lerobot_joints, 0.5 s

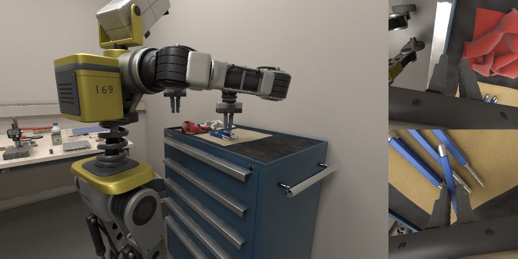R joints 80 40 -80 98 -97 95 14, 460 -167 448, 0 0 -100, 68 -73 0, 9. L joints 99 37 -91 108 -82 92 -37, 411 121 516, 1 0 -100, 95 -31 0, 16. Torso joints 484. Base. Camera -308 -557 614, 78 60 -20, 61 -79 0
{"right_j1.pos": 80.1, "right_j2.pos": 39.9, "right_j3.pos": -79.5, "right_j4.pos": 98.2, "right_j5.pos": -96.9, "right_j6.pos": 95.0, "right_j7.pos": 14.2, "right_grip.pos": 9, "left_j1.pos": 99.3, "left_j2.pos": 37.2, "left_j3.pos": -91.1, "left_j4.pos": 107.8, "left_j5.pos": -81.8, "left_j6.pos": 92.0, "left_j7.pos": -37.4, "left_grip.pos": 15, "t1.pos": 483.7, "forward.pos": 0.0, "left.pos": 0.0, "turn_left.pos": 0.0}

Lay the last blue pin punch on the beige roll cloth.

{"right_j1.pos": 81.4, "right_j2.pos": 33.3, "right_j3.pos": -80.5, "right_j4.pos": 92.4, "right_j5.pos": -97.3, "right_j6.pos": 94.7, "right_j7.pos": -5.7, "right_grip.pos": 0, "left_j1.pos": 99.3, "left_j2.pos": 37.2, "left_j3.pos": -91.0, "left_j4.pos": 107.8, "left_j5.pos": -81.8, "left_j6.pos": 92.0, "left_j7.pos": -37.4, "left_grip.pos": 15, "t1.pos": 483.7, "forward.pos": 0.1, "left.pos": 0.1, "turn_left.pos": 0.0}
